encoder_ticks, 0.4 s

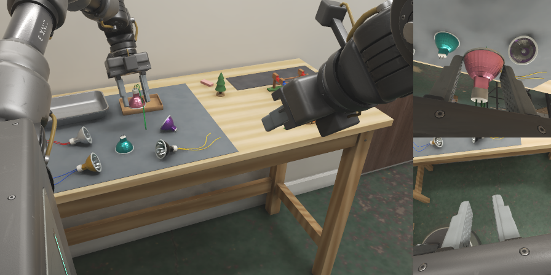R joints 105 0 -65 87 -69 18 92, 439 179 315, -11 70 -71, 99 16 0, 27. L joints -29 119 -33 64 -18 78 -160, 335 714 96, 6 -50 -86, 99 10 0, 49. Torso joints 616. Camera 176 -202 584, 31 77 -55, 93 -36 1
3243,2046,1310,3042,1261,2248,3094,27,1714,3403,1669,2781,1848,2930,230,49,616

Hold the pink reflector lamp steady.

3242,2047,1310,3043,1261,2249,3094,27,1542,3338,1773,2702,1923,2911,253,39,616
